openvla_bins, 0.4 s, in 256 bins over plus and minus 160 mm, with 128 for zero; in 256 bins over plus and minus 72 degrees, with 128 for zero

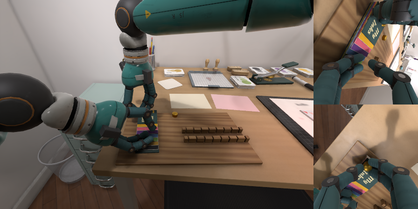R -49 14 404, 0 82 57, 71 -40 58, 7, tips 0 -12 145, 12 13 146, -12 12 146. L -22 68 327, 65 30 69, 49 -87 -8, 8, tips 0 13 145, 12 -12 146, -12 -12 147. Base. Head -1 35. Camera 286, 0 -82 -57

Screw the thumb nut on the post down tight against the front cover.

127 127 130 128 203 180 0 128 128 128 128 128 128 128 129 128 128 128 128 128 128 128 23 128 128 128 128 128 128 128 128 128 128 128 128 128 128
